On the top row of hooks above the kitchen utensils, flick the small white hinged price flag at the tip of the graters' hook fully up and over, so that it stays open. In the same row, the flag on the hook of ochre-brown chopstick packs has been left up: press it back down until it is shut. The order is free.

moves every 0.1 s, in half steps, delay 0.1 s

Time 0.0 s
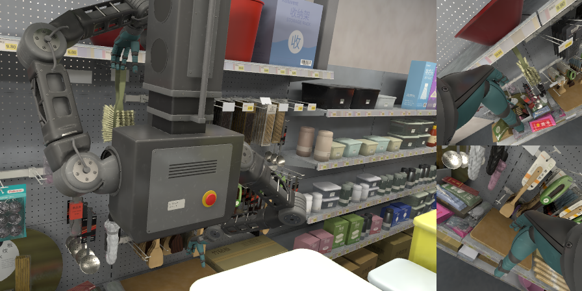C513 R499721625501600500439501579096t515488623i521606624m504606625r487607622e582626567 L423518576500600500562500421096t515512623i521394624m504394625r487393622e390507488

hold
B500498500
B500493500
B500486500
B500478500
B500471500
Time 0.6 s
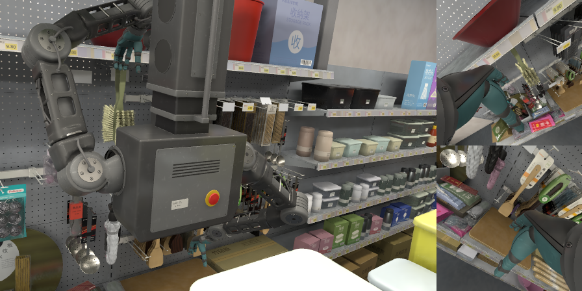C513 R502721627501600500439500579096t515488623i521606624m504606625r487607622e584626568 L426518578500600500562500421096t515512623i521394624m504394625r487393622e393507490

B500464500
B500458500
B500452500
B500446500
B499441500
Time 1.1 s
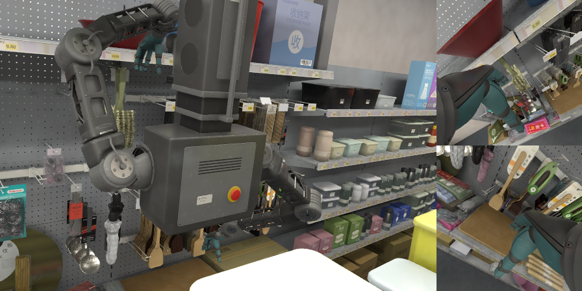C513 R519721640501600500439500579096t515488623i521606624m504606625r487607622e600626581 L443518591500600500562500421096t515512623i521394624m504394625r487393622e408507502

B499437501
B500434501
B500431500
B500428500
B500426500
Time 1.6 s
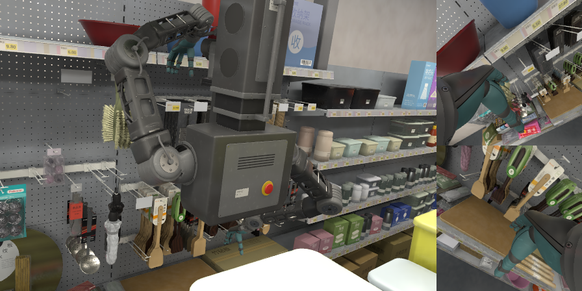C513 R547721661501600500439501579096t515488623i521606624m504606625r487607622e626626601 L471518612500600500562500421096t515512623i521394624m504394625r487393622e435507522

B500425500
B499426500
B499426500
B500427501
B500429501
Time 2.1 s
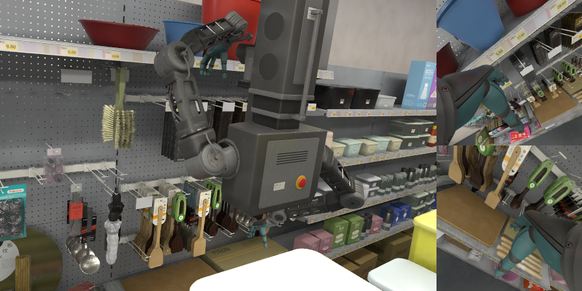C513 R578721685501600500439501579096t515488623i521606624m504606625r487607622e657626625 L502518636500600500562500421096t515512623i521394624m504394625r487393622e466507546

B500432500
B500436500
B499440500
B499445500
B500450500
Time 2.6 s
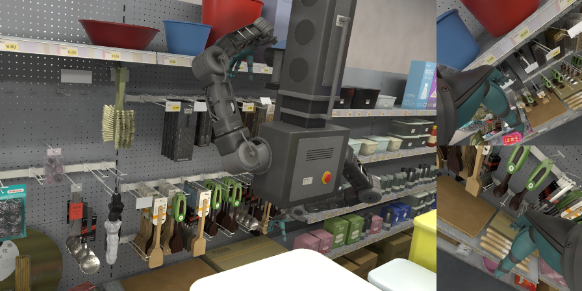C513 R605721706501600500439501579096t515488623i521606624m504606625r487607622e685626647 L529518657500600500562500421096t515512623i521394624m504394625r487393622e494507567

B500455500
B500461500
B500468500
B500475500
B500482500
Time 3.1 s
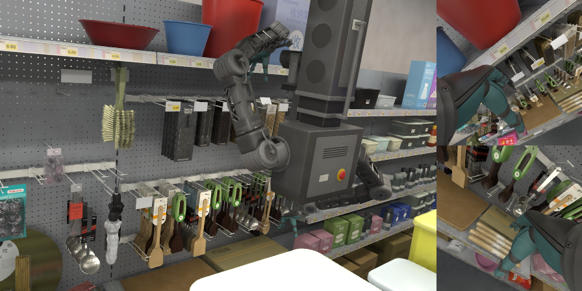C513 R622721719501600500438500579096t515488623i521606624m504606625r487607622e703626661 L546517670500600500562500421096t515512623i521394624m504394625r487393622e512507581

B500489500
hold
hold
hold
hold
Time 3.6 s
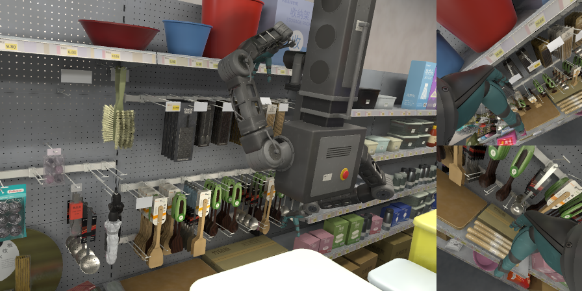C513 R624721721501600500438500579096t515488623i521606624m504606625r487607622e707626664 L548517672500600500562500421096t515512623i521394624m504394625r487393622e516507585

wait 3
Li499500500m500510500r500504501
Li497500500m500534493r500524499
Li495500500m501554471r501558481
Lm502547457r502558455
Li497500500m502525463r503535450
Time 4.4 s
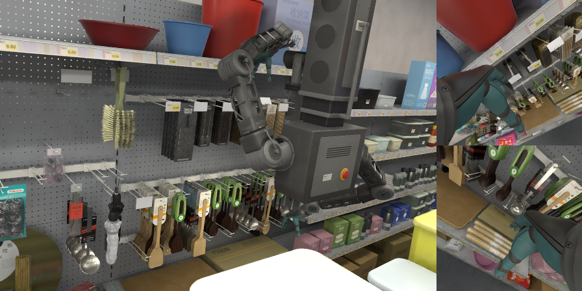C513 R625721722501600500438500579096t515488623i521606624m504606625r487607622e707626664 L549518672500600500562500421084t515512623i518395624m504432615r487425619e516507585

hold
Lm500502493r501501490
Lm500500495r500500495
hold
Ri499500500m500490500r500497501
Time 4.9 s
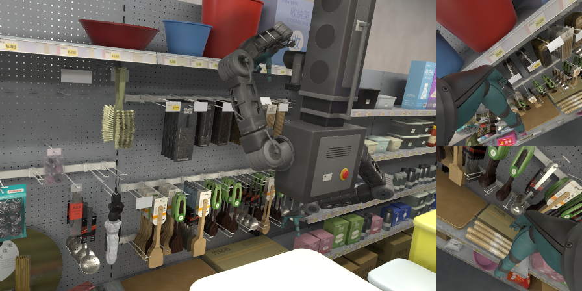C513 R625721722501600500439500579096t515488623i521606624m504606625r487607622e707626664 L549518672500600500562500421072t515512623i515395624m506457577r490460569e516507585

Ri497500500m500466493r500476499
Ri495500500m501446471r501442481
Ri495500500m502453457r502441455
Rm501475463r503465450
Rr501492467
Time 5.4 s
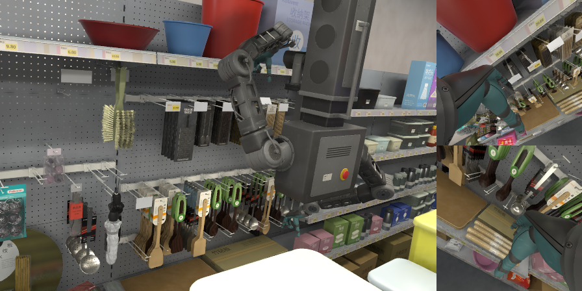C513 R625721722501600500439501579075t515488623i516605624m505551597r489549601e707626664 L549518672500600500562500421072t515512623i515395624m506456575r490460566e516507585

Rm501498493r501500487
Rm501500495r500500495
Rm500500496
R499490501 L497502500
R497478503501500501500 L493508498
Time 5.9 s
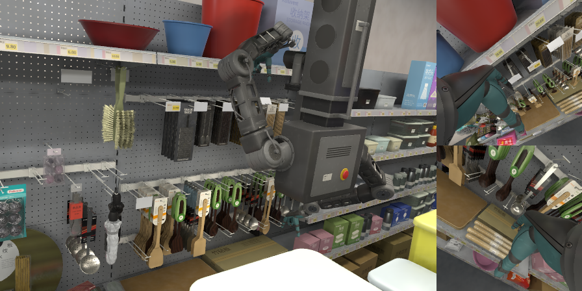C513 R625721722501600500439501579072t515488623i515605624m506544575r490540566e707626664 L549518672500600500562500421072t515512623i515395624m506456575r490460566e516507585

R496456504503498503500 L486514496
R493438504503498503500t500504502i500492502 L479520495
R488416508504498504500t500512502i500490502 L469528493
R487404509505496506500t500511501i500491501 L462536491
R487398509507496505500t500504500 L455542489499500501500
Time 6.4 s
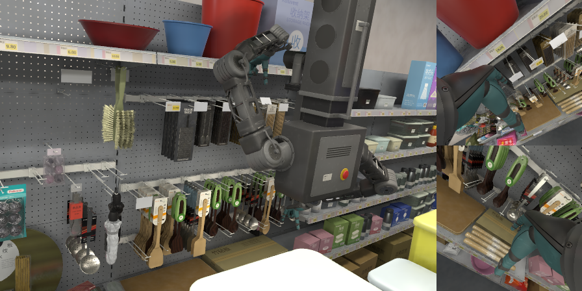C513 R623708723498600502438497578064t515492624i515598625m506543574r490540566e711619666 L544522671500600500562500421072t515512623i515395624m506456575r490460566e511508582

R485396510507496505500 L452546489498500504500
R484396509505496506500t500498499 L455548489499500511500
R487394509505496506500t500500499 L461544489498502518500
R487396509505496506500i500497500 L468538491497502524500e491502481
R485396510505498506500t500507501i500492501m500500498r500500498e511498474 L472534493496502525500e499498484
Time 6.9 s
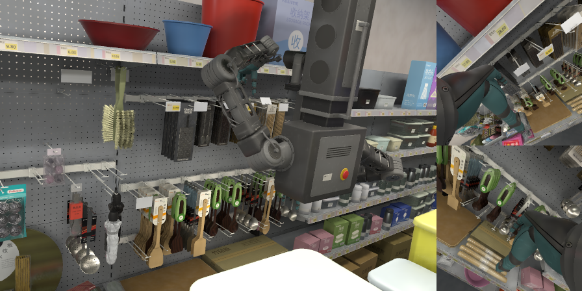C513 R619680726493599508435489575057t515497625i515594625m506543574r490540566e717604670 L532534668492600499561504421072t515512623i515395624m506456575r490460566e502513577

R485394510505498506500t500502500i500501500m501500500r500501500e505532458 L478530493496502525500
R485394510507496507500m500500501r500500501e499536466 L481530493496502525500
R487396512508496506500m500500501e498516489 L482526495496502525500
R485396510507496505500e494518500 L483524496496502525500
R485396510505496506500e490514509 L485522495499504525500
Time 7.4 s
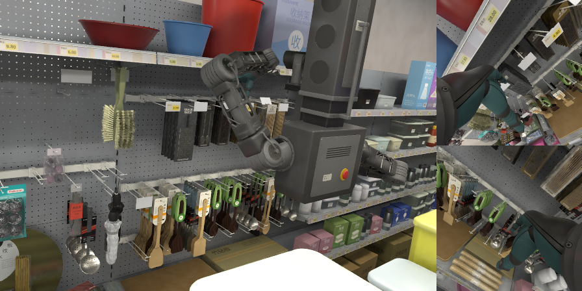C513 R615652729487598513434481573054t515500625i515594625m506543574r490540566e719607664 L525542666470595496557515420072t515512623i515395624m506456575r490460566e502512574

R485396510505496506500 L485524495499504525500
R487396509505498506500 L486522496496502525500
R485394510505498506500 L486520496496502525500
R485396510507496505500 L488520495496502525500
R485396510507496505500e493468544 L488520495496502525500
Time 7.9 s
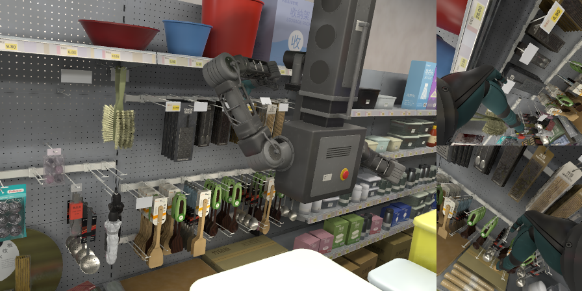C513 R611624731481597517433474570054t515500625i515594625m506543574r490540566e716607670 L520547665448585495551526418072t515512623i515395624m506456575r490460566e504511574

R485396510505496506500 L486520496496502525500
R485394510507496507500 L486520496497502524500
R487394512507498507500 L486520496497502524500
R487396512505498506500 L488518495496502525500
R484396512505496506500 L486518496496502525500
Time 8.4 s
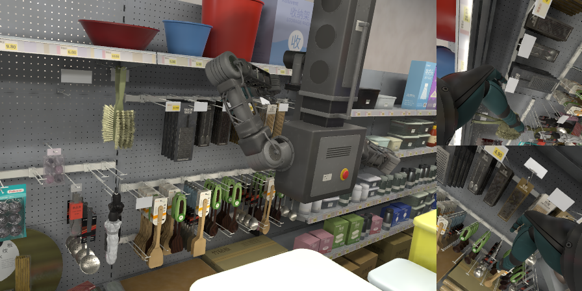C513 R607596734476594523432467566054t515500625i515594625m506543574r490540566e713598681 L516552664430571493542534416072t515512623i515395624m506456575r490460566e506510575

R485396510505496506500 L486518496497502527500
R485396510505496506500 L486518496499502525500
R485396510508496506500 L486518496497504524500
R484396512508498506500 L485518495496504525500
R485396510505498506500 L485518495496502525500
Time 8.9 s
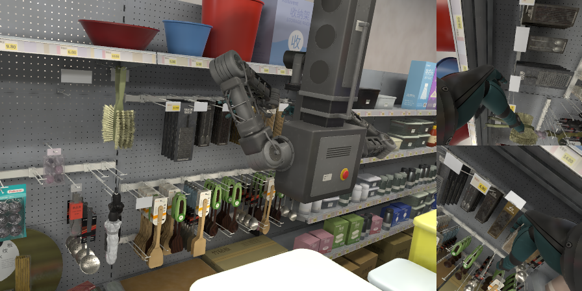C513 R602569738470592526432460561054t515500625i515594625m506543574r490540566e709582691 L512556663415553494532540414072t515512623i515395624m506456575r490460566e509508576

R485402510505496506500 L483518496497502524500
R487414509505496506500 L485516498497502524500
R491434508504498504500 L489514497496502520500
R494454505503500503500 L492510497498500515500
R497476503 L493506498500500508500
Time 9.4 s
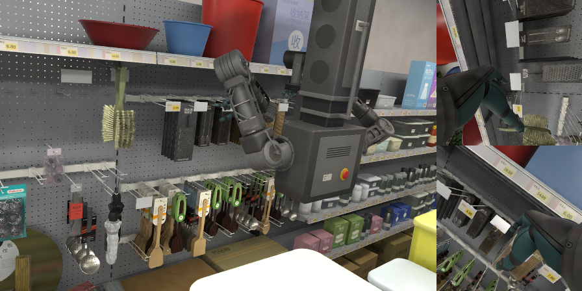C513 R599545740465589530432454558054t515500625i515594625m506543574r490540566e705565694 L508559662406533494521543412072t515512623i515395624m506456575r490460566e512507579

R499490501501500501500
hold
hold
hold
R493502507 L496508504
R482504516e490494509 L492520509
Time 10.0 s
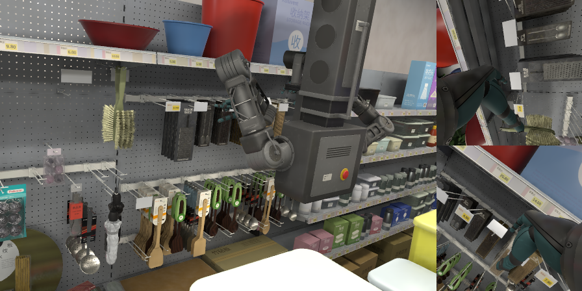C513 R598541741464588530433453557054t515500625i515594625m506543574r490540566e704563694 L507560662405530494519543412072t515512623i515395624m506456575r490460566e513507580

R471506528e484484512 L485534519
R461510537 L479546527
R457510541 L472548535
R455512543 L468544542
R455510543 L465532545e476530540
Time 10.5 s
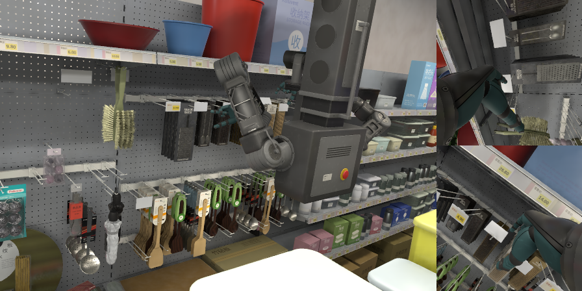C513 R590543748465588530433453557054t515500625i515594625m506543574r490540566e700557697 L502569668405530494519543412072t515512623i515395624m506456575r490460566e512510588

R455510540 L465520545e468534531
R463512533 L466506541e478524517
R472518525 L469496538e491512508
R482524516 L474484528e494504500
R493532507 L480476520
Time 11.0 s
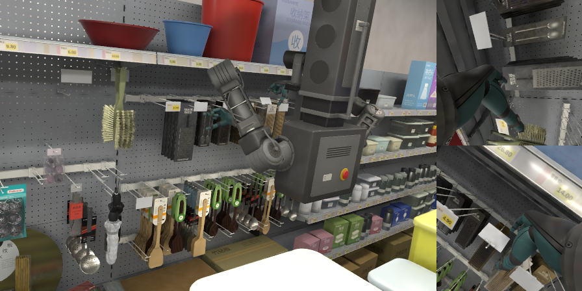C513 R580547758465588530433453557054t515500625i515594625m506543574r490540566e692550700 L493573679405530494519543412072t515512623i515395624m506456575r490460566e507516595

R502532496 L488470508
R508526491 L496468498
R514510482 L505476488
R518498476 L513486478
R524492470 L520494471
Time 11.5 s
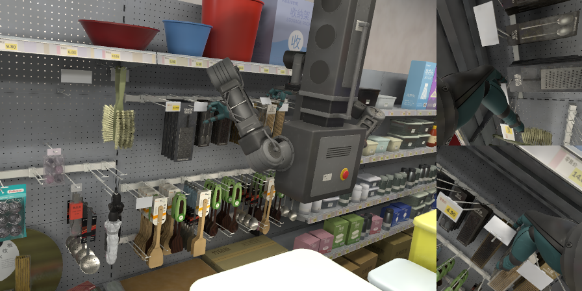C513 R580553757464588531433453557054t515500625i515594625m506543574r490540566e695554700 L491566680405530494519543412072t515512623i515395624m506456575r490460566e506515592

R528490465 L522496467
R529498461 L525488467
R528506459 L522480470
R523520463 L514468477
R517532471 L505458488
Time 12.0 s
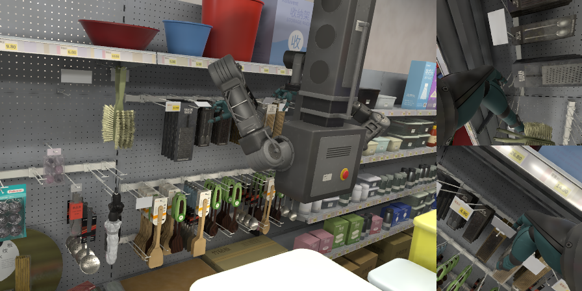C513 R587552747464588531433453557054t515500625i515595625m506543574r490540566e701560697 L497563672405530494519543412072t515512623i515395624m506456575r490460566e507512586

R507542483 L496456501
R498548494 L487460512e484506488
R490542506 L479470521e470518500
R486530515 L476482527e477518507
R485516519 L479492524e490510509
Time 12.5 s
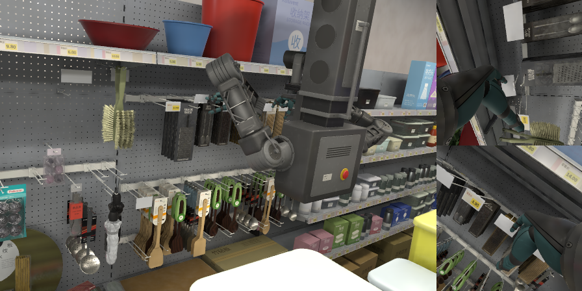C513 R589562744464588531433453557054t515500625i515595625m506543574r490540566e704567696 L495553673405530494519543412072t515512623i515395624m506456575r490460566e505512582

R488508516 L485496519
R492502509 L491498511
hold
Ri500506499
Ri500507499
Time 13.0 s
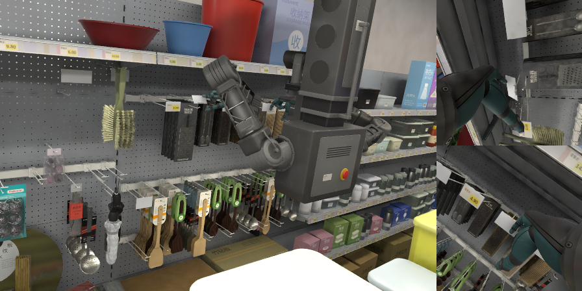C513 R586565747464588531433453557051t515500625i515589626m506543574r490540566e703566696 L491552677405530494519543412072t515512623i515395624m506456575r490460566e503514583

R501502501i499509499 L501500499
R509500495 L509500492
R516498485i499510499 L520500480
R533494468i499508498 L538500461
R549492453i500500499 L553500448
R558492445i501496501 L562500440
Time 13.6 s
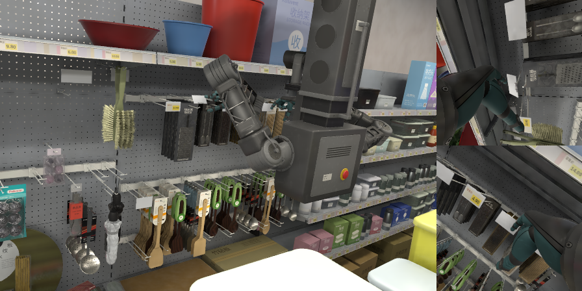C513 R590564743464588531433453557056t515500625i514599625m506543574r490540566e705570695 L496552673405530494519543412072t515512623i515395624m506456575r490460566e504512581

R557490449 L559500442
R543494461i500497501 L545500454
R527496476 L529500472
R512498489 L513500488
L504500496
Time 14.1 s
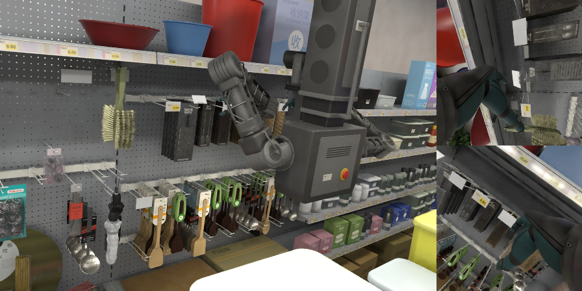C513 R602562732464588531433453557054t515500625i515594626m506543574r490540566e709584690 L508552660405530494519544412072t515512623i515395624m506456575r490460566e507509577

hold
R500500500
hold
hold
hold
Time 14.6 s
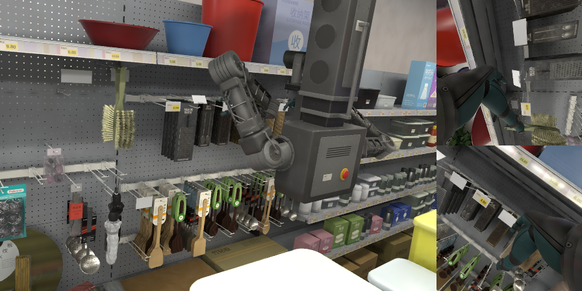C513 R603562732464588530433453557054t515500625i515594626m506543574r490540566e709584690 L509552660405530494519543412072t515512623i515395624m506456575r490460566e508509577

hold
hold
hold
hold
hold
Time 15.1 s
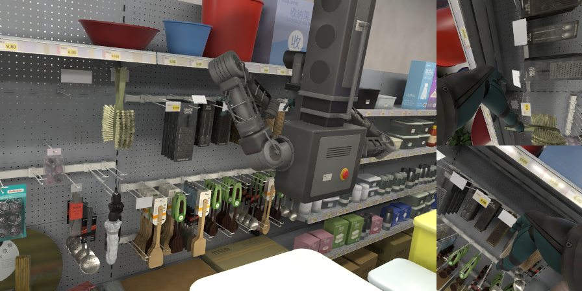C513 R603562732464588530433453557054t515500625i515594626m506543574r490540566e709584690 L509552660405530494519543412072t515512623i515395624m506456575r490460566e508509577

done
